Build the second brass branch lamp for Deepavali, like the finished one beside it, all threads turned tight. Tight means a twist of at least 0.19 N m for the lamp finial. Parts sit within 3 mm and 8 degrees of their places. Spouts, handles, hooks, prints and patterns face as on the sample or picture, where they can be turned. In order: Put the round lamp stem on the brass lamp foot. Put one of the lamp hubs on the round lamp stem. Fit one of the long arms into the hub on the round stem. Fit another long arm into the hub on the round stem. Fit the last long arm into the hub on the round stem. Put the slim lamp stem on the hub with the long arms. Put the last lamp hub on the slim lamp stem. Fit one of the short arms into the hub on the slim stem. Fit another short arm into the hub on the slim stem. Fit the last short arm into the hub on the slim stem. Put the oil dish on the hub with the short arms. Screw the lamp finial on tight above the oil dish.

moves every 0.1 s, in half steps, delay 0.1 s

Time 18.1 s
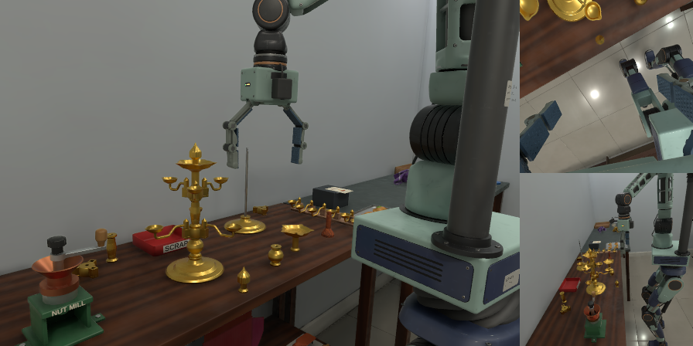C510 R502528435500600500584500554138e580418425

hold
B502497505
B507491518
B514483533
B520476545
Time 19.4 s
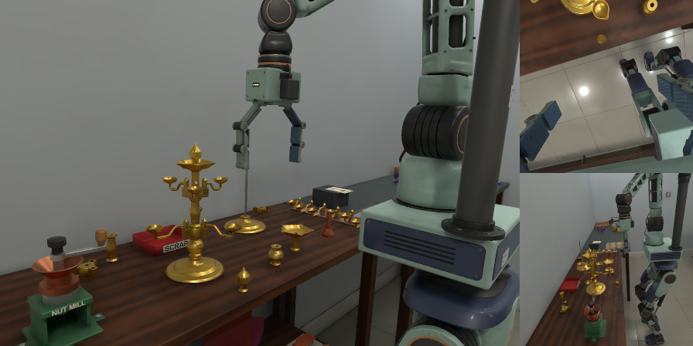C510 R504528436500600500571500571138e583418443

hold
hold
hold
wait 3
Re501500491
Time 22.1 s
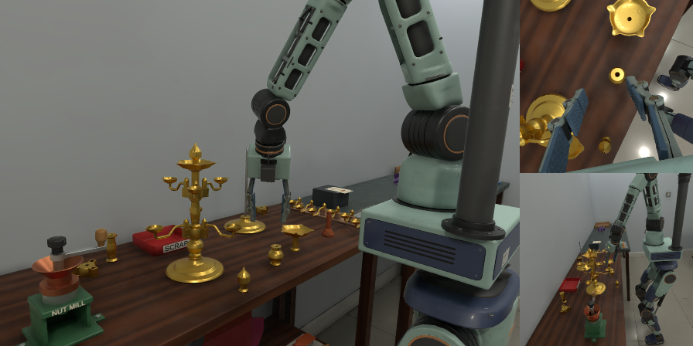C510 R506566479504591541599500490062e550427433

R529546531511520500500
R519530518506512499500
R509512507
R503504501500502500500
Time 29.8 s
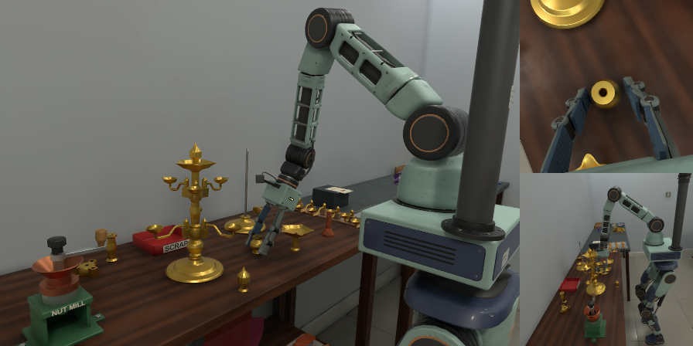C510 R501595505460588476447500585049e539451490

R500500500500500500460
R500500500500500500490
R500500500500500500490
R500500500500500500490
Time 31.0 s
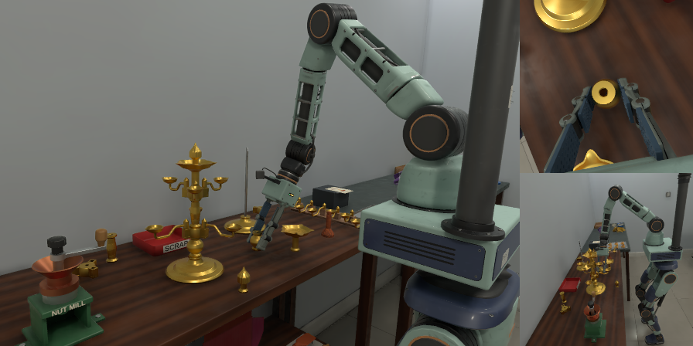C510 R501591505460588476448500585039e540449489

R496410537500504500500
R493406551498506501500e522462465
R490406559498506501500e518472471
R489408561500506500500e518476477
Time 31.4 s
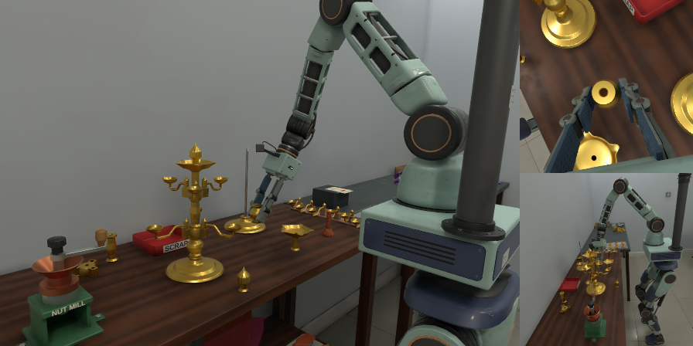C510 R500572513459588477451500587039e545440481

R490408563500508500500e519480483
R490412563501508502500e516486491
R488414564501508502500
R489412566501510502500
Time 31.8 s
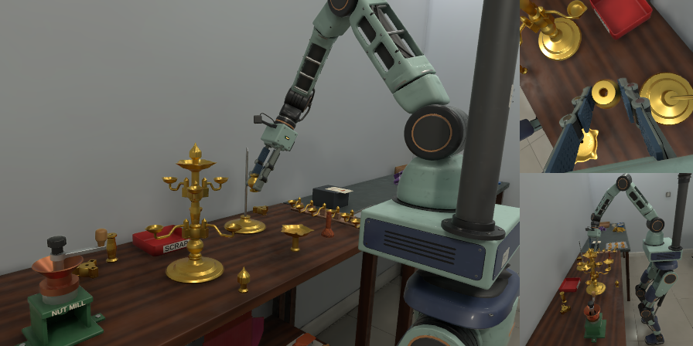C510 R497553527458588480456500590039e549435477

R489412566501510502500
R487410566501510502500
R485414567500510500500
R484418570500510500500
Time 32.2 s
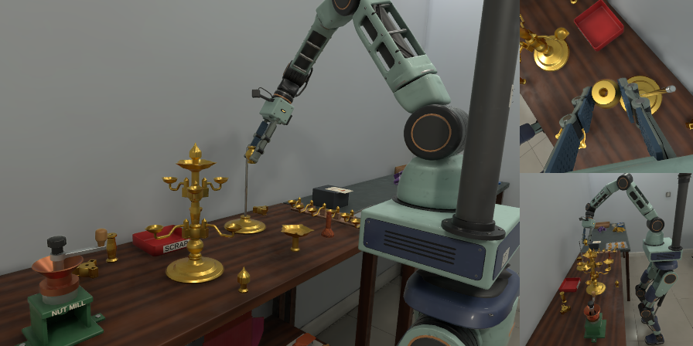C510 R495534541456588483463499593039e551434477

R484426574501512502500
R484440574501510502500e486528534
R487466556499508503500e485528530
R489486540
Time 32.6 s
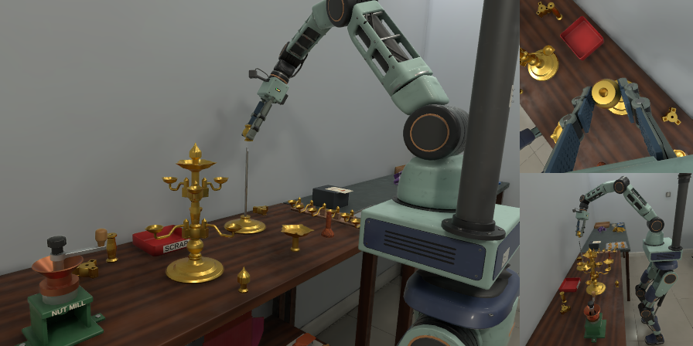C510 R491520557455588486469500595039e549439483

R495496519
hold
hold
hold
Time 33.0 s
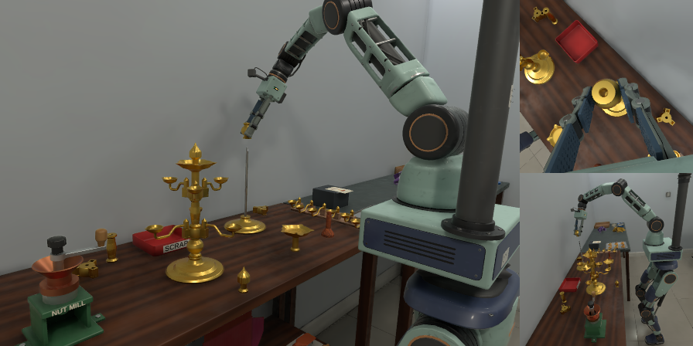C510 R490519560454588486471500596039e548442487

R502508499502500499500
R504518498
R503526497502500499500
R502526499
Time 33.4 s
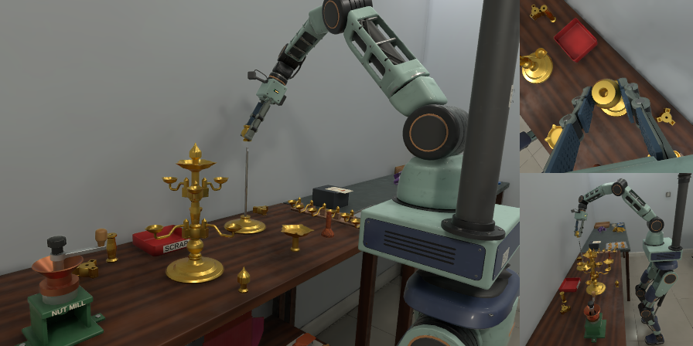C510 R491522560455588487471499596039e548442486

R500522500
R500518500
R500516500
R500512500
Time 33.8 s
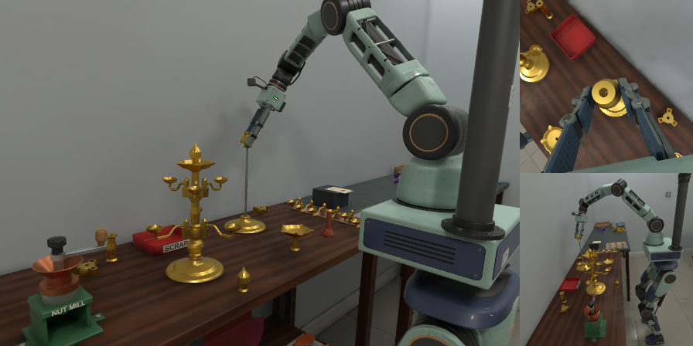C510 R490527560455588488471499596039e547443487

R500506500
hold
R502498499
hold
hold
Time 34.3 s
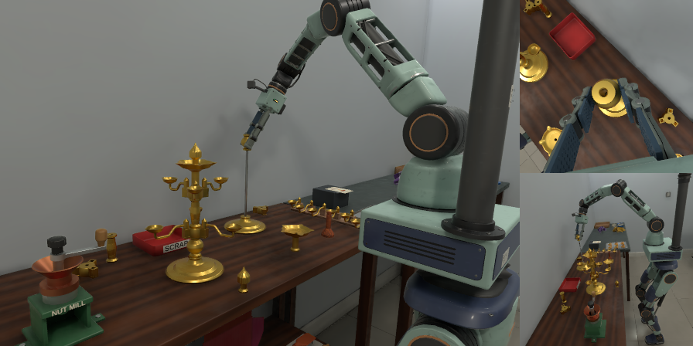C510 R491529560455588488471499596039e547443487

hold
R500510500
R500528500
R500552500
R500568500
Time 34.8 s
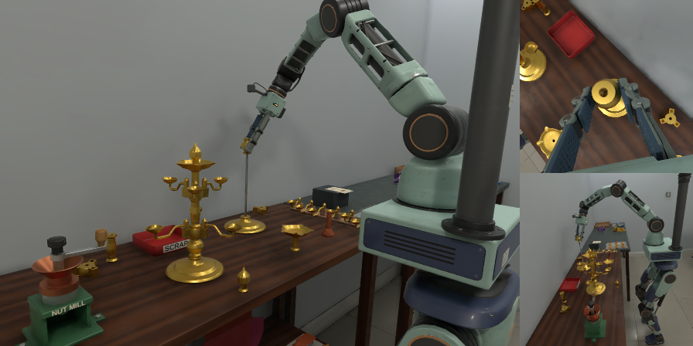C510 R490533560455588488471499596039e546444488

R501580502
R501584502e480530519
R499584503500502500500
R499584503
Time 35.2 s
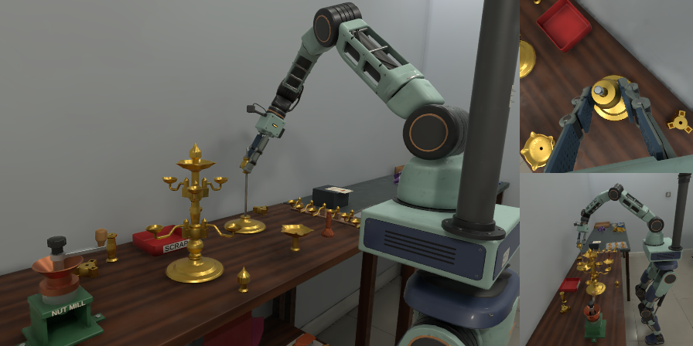C510 R491550560455588487471499596039e543449492

R499584503
R499586503
R500584504
R500582504
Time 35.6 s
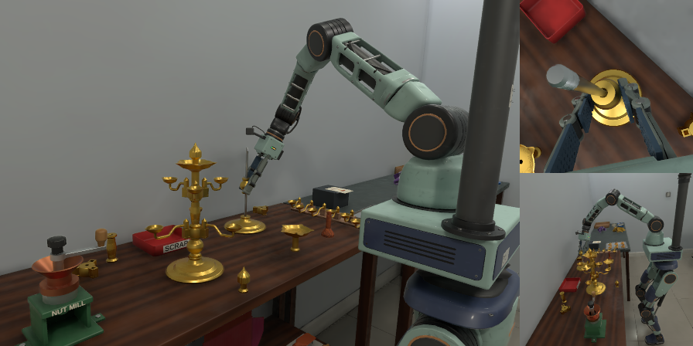C510 R490566560455588487471500596039e541457498

R500576504e485544522
R500562504
R498542505
R500522504
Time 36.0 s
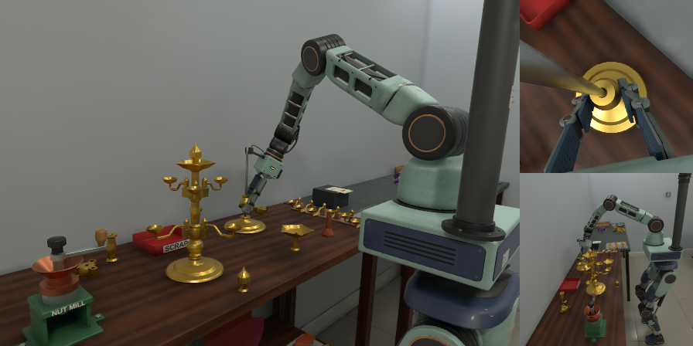C510 R490584560455588487471499596038e538465502

R500508504
R500500504
hold
hold
R500498504502500499518
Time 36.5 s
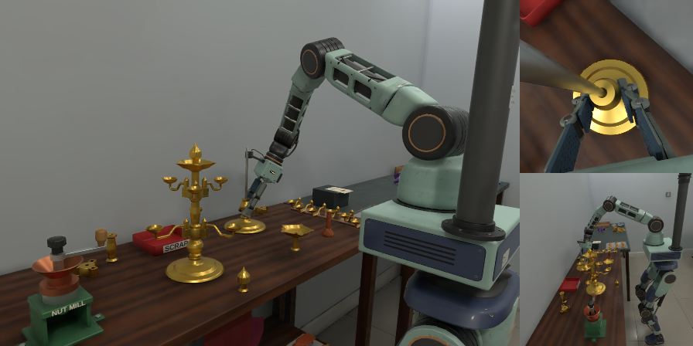C510 R491586560455588487471499596038e538467503

hold
hold
hold
hold
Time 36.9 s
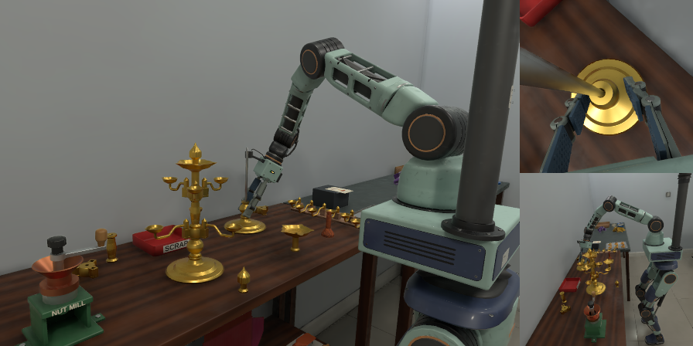C510 R491586561455589488471498596056e538467503

hold
R503492501
R510480502
R525470507498504501500
R543470514499508503500
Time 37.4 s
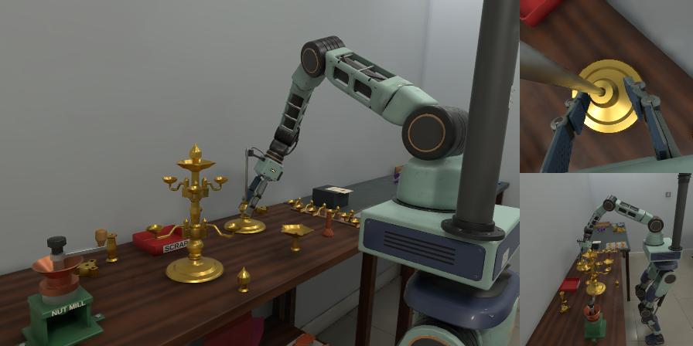C510 R491584561455589488471498596056e539466503

R557474532499514503528
R564482553497520503500
R549494575498524505500
R520508594498524505500e515546539
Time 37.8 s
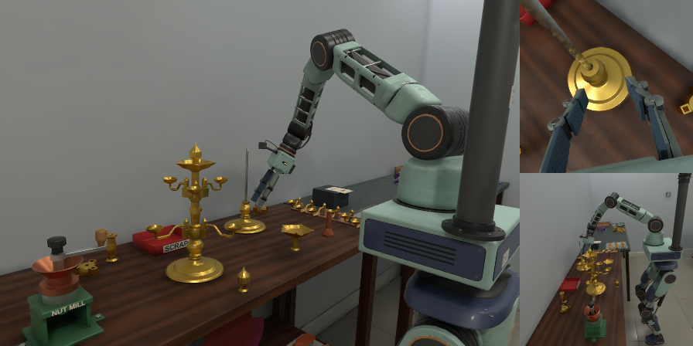C510 R502578568452588492481499598067e545462505

R507518603500524504500e508564544
R514524605500524504500e519568544
R521522604501526506500e525570544
R518520599502526506500
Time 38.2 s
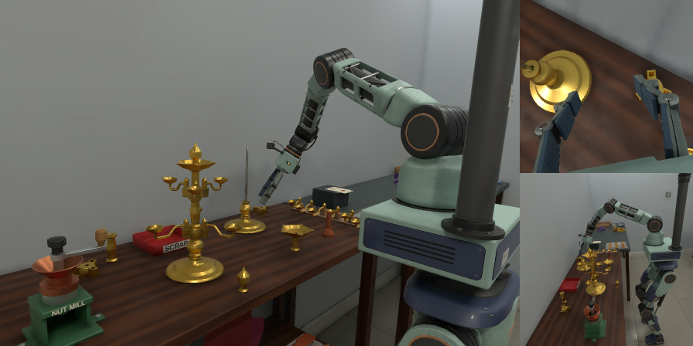C510 R506581589449586499499500600084e549474514

R507520577502520506500
R495522550502514504500
R491518525
R493508509503504501500
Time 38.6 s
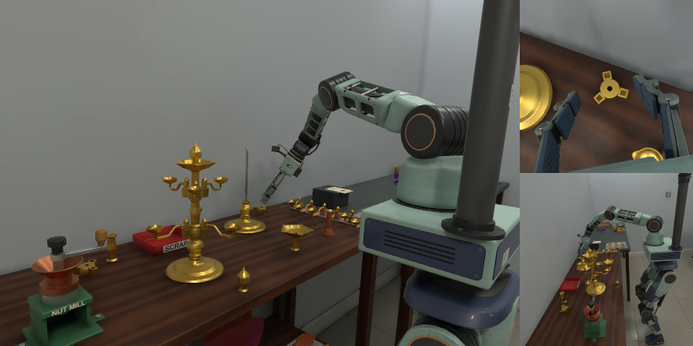C510 R509586605446584507514501599084e553488521

hold
hold
hold
R503510497
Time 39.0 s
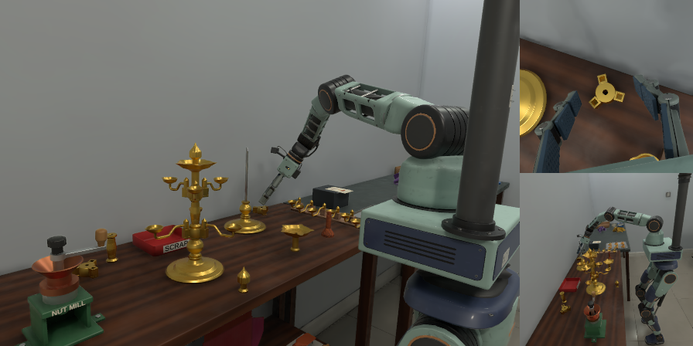C510 R508587606446584509515500599084e553489522

R505520491
R506536493
R503546497
R500542500
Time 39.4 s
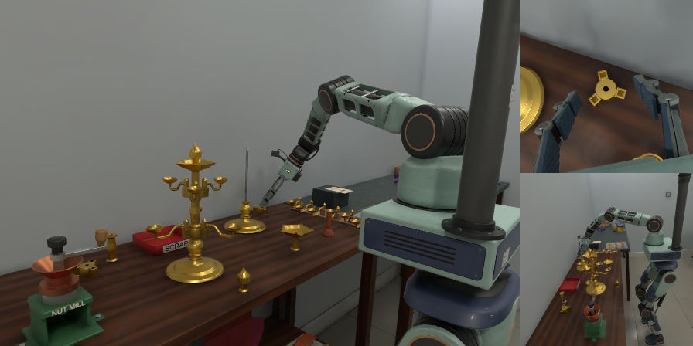C510 R509591605446584509515499599084e554490522

R498524501
R500510500
hold
hold
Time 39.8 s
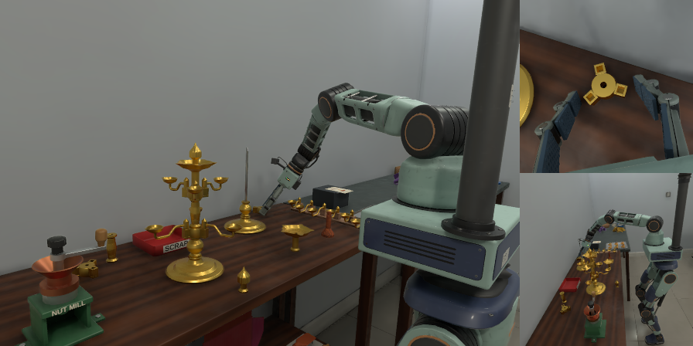C510 R508597605446584509515500599084e554494523

R500500500500500500460
R500500500500500500460
R500500500500500500460
R502500499500500500460
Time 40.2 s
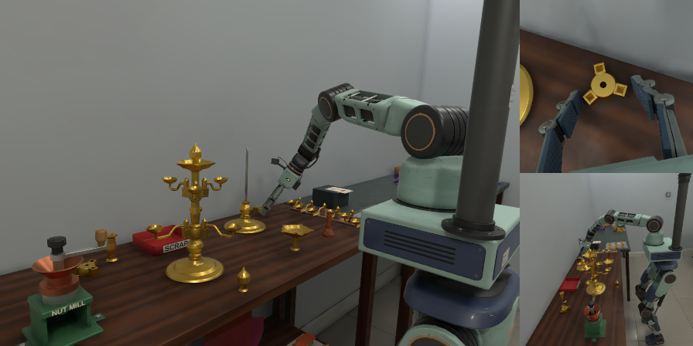C510 R508597605446584509515500599072e554494523

R502502499500500500460
R500502500500500500490
R500502500500500500490
R500502500500500500490
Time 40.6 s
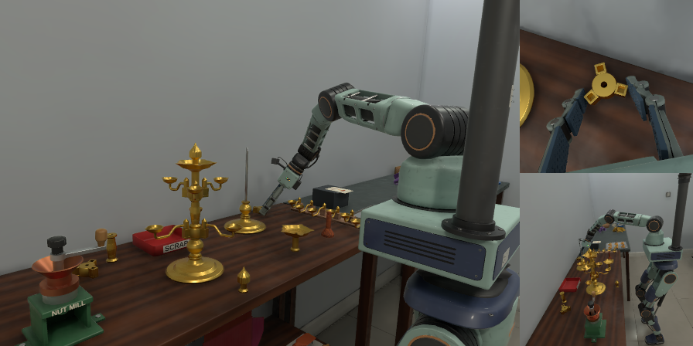C510 R508597605446584509515500599063e554494523

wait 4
R500490500
R500476500
R496448495500496500500
R492426486500492500500e488452483
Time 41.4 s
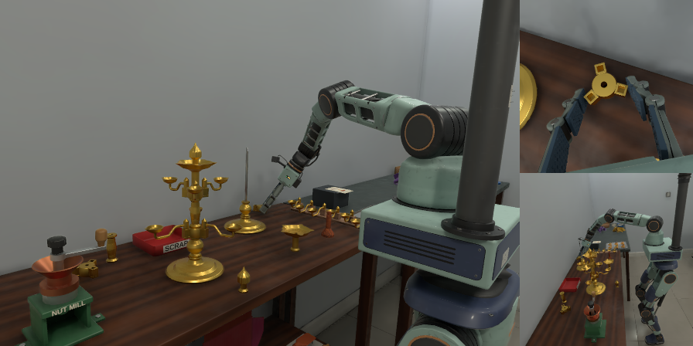C510 R509594605446584508515500599063e554492523

R486414471500486500500
R477412456500482500500
R476410449500482500500
R478408449500482500500
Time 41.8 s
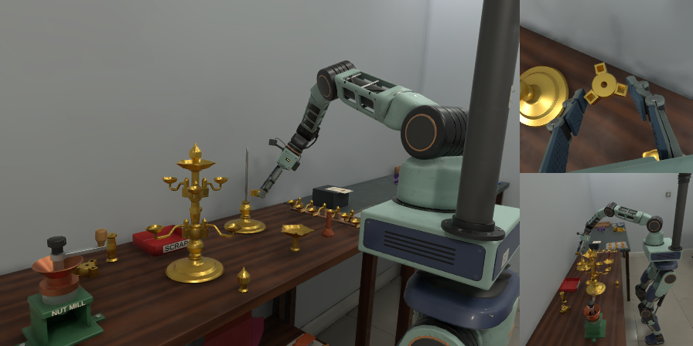C510 R505576598446584503505499600063e551480518

R481408451498480501500
R483408455498480501500
R485406459498480501500e496454469
R486404458500480500500
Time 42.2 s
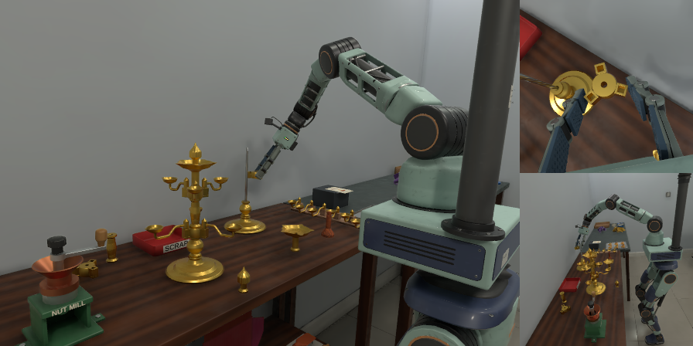C510 R501556588446584495491499600063e551466511

R486406458501480502500
R488408457499478503500
R486408452498478501500
R485416445498480501500
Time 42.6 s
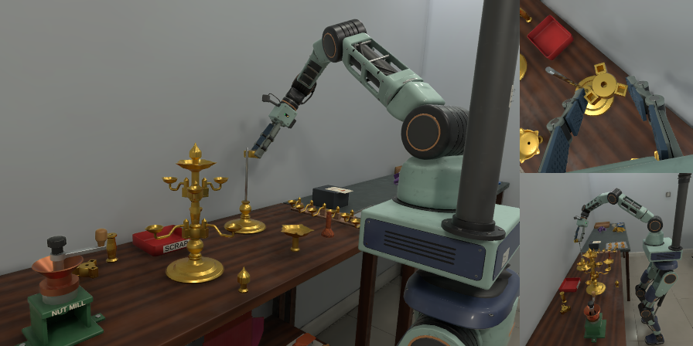C510 R498536578446583487476499597063e551456504

R481430436500480500500
R482454434500482500500
R485478444498486501500e493476468
R491496463498492501500
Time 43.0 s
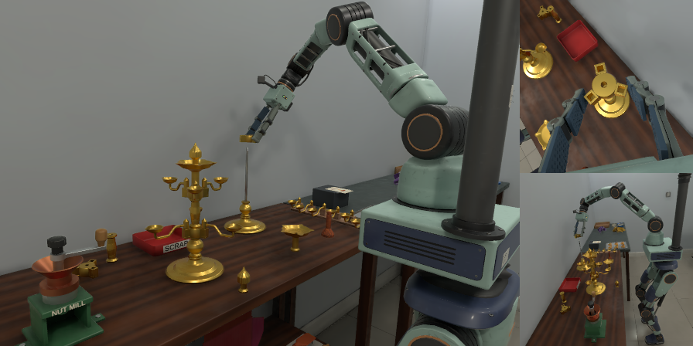C510 R495523565449584480463499593063e552447496

R496502485498496501500
R498500496
hold
hold
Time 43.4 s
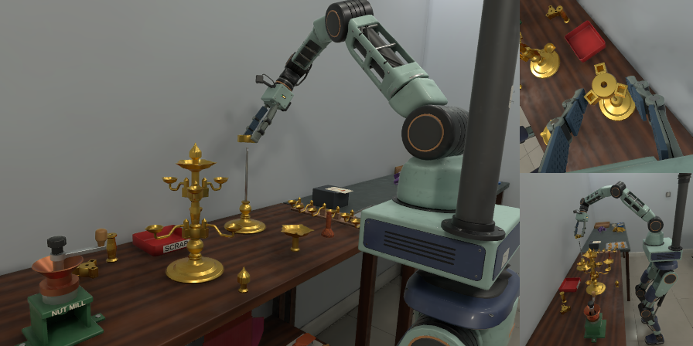C510 R494523562449583478460500592063e551446493

R500510500
R500520500
R499524498500498500500
R500520500
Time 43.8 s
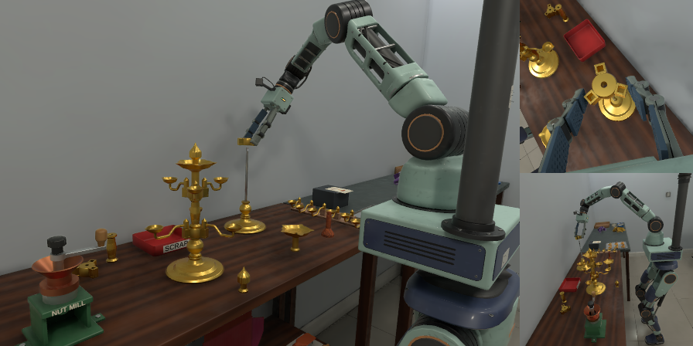C510 R493526561449583478460500592063e550446494

R500516500
R500514500
R500508500
hold
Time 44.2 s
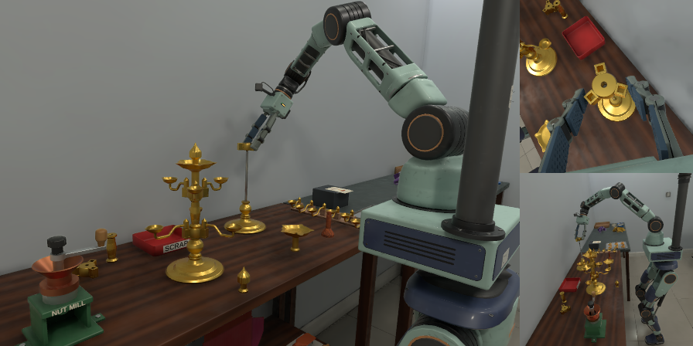C510 R493530562450583478459500591063e550447495

hold
hold
R502512499
R502526499
R500548500
